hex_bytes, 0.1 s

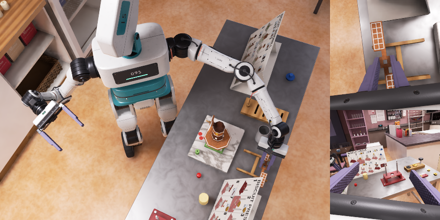R -504 1329 589, 73 16 -66, -68 26 -69, 128. L 374 1657 545, -13 94 -32, -90 2 43, 26. Base. Camera 1725, -6 88 47, 100 7 0

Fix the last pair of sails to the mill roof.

8008008008008008000008F67A7730839826820CE9800800800
